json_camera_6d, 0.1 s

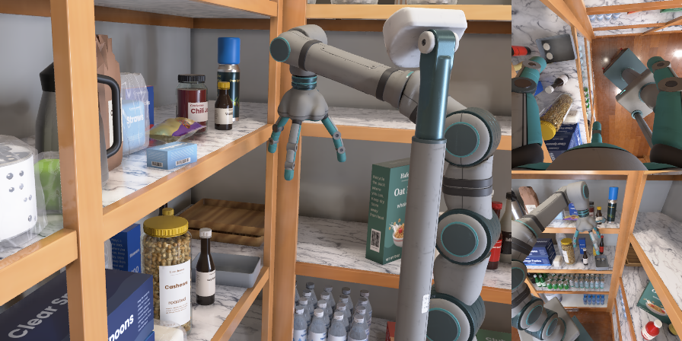R 112 -30 1364, -1 93 38, 65 29 -70, 184, tips 0 -106 179, 91 53 179, -91 53 179. Camera 667, 2 -97 -23
{"arm": {"position": [0.112, -0.030, 1.364], "rotation": [0.761, -0.238, 0.603, 0.648, 0.293, -0.703], "gripper": 0.184, "thumb": [0.000, -0.106, 0.179], "index": [0.091, 0.053, 0.179], "middle": [-0.091, 0.053, 0.179]}}

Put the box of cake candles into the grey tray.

{"arm": {"position": [0.112, -0.030, 1.364], "rotation": [0.761, -0.238, 0.603, 0.648, 0.293, -0.703], "gripper": 0.184, "thumb": [0.000, -0.105, 0.179], "index": [0.090, 0.053, 0.179], "middle": [-0.090, 0.053, 0.179]}}
